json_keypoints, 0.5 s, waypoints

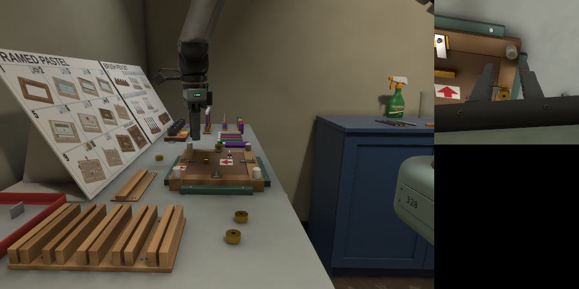R 468 -403 71, 0 0 -100, 23 -97 0, 33. Base. Camera 392 326 219, 2 -97 -23, -100 -2 0
{"arm": {"points": [468.1, -402.5, 190.8, 461.7, -377.3, 70.7, 473.8, -428.4, 70.9]}, "base": [0.0, 0.0, 0.000]}

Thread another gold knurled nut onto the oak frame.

{"arm": {"points": [533.7, -397.6, 189.7, 507.6, -392.2, 69.9, 559.0, -402.7, 69.6]}}
